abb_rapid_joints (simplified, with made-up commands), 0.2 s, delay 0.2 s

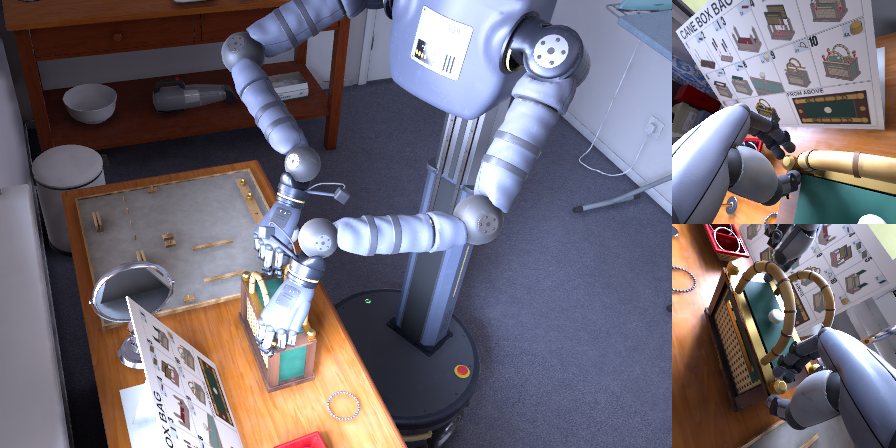R joints 58 29 -96 99 21 -58 74, 505 -39 148, 0 0 -100, 95 30 0, 21, tips 15 29 124, 23 64 126, 7 65 125, -10 40 65, -22 39 59. L joints 38 8 -43 67 2 -68 53, 649 98 148, 0 0 -100, -98 -22 0, 20, tips 15 -29 124, 24 -65 126, 6 -65 125, -10 -40 66, -22 -39 60. Torso joints 899. Base. Camera 1247 684 1202, -58 -46 -67, -68 73 9
T_ROB_R: MoveAbsJ [57.6,28.9,-96.0,98.5,20.7,-58.5,73.7], v10, fine, tool0;
T_ROB_R: g_MoveTo 20.8;
T_ROB_R: Set_thumb [15.4,28.8,124.3];
T_ROB_R: Set_index [23.5,64.2,125.5];
T_ROB_R: Set_middle [6.7,64.9,125.1];
T_ROB_R: Set_ring [-9.9,40.3,65.4];
T_ROB_R: Set_little [-21.6,39.1,59.4];
T_ROB_L: MoveAbsJ [37.7,8.3,-43.2,67.3,1.8,-67.6,52.5], v10, fine, tool0;
T_ROB_L: g_MoveTo 20.3;
T_ROB_L: Set_thumb [15.2,-29.2,124.2];
T_ROB_L: Set_index [23.5,-64.5,125.6];
T_ROB_L: Set_middle [6.4,-64.5,125.4];
T_ROB_L: Set_ring [-9.7,-40.0,66.0];
T_ROB_L: Set_little [-21.7,-39.0,59.6];
Set_torso [899.2];
Set_base [0.0,0.0,0.0];

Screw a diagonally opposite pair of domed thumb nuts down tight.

T_ROB_R: MoveAbsJ [57.6,29.0,-96.0,98.4,20.7,-58.3,73.7], v10, fine, tool0;
T_ROB_R: g_MoveTo 17.1;
T_ROB_R: Set_thumb [15.4,31.8,124.3];
T_ROB_R: Set_index [23.9,61.4,125.5];
T_ROB_R: Set_middle [6.7,61.9,125.1];
T_ROB_R: Set_ring [-9.9,40.3,65.9];
T_ROB_R: Set_little [-21.4,39.1,59.5];
T_ROB_L: MoveAbsJ [37.8,8.2,-43.3,67.2,1.7,-67.7,52.6], v10, fine, tool0;
T_ROB_L: g_MoveTo 16.9;
T_ROB_L: Set_thumb [15.2,-31.3,124.2];
T_ROB_L: Set_index [23.5,-60.5,125.6];
T_ROB_L: Set_middle [6.4,-61.5,125.4];
T_ROB_L: Set_ring [-9.7,-40.0,66.2];
T_ROB_L: Set_little [-21.5,-39.2,59.2];
